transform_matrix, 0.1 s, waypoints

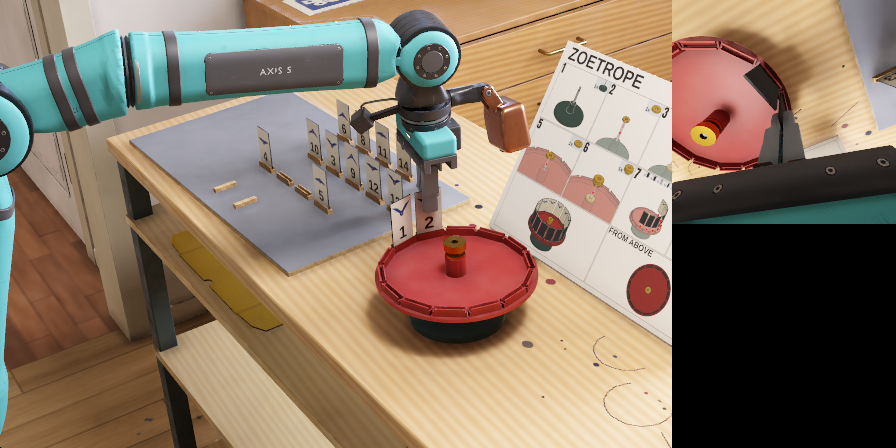R 760 -118 126, 0 0 -100, 11 99 0, 1. Camera 178 -1332 888, 30 81 -51, 92 -39 -8
matrix: -0.994 0.114 0.002 0.760 0.114 0.994 0.000 -0.118 -0.002 0.000 -1.000 0.126; gripper: 0.001

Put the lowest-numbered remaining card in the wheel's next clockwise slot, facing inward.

matrix: -0.992 0.124 0.004 0.760 0.124 0.992 0.003 -0.118 -0.003 0.004 -1.000 0.126; gripper: 0.000
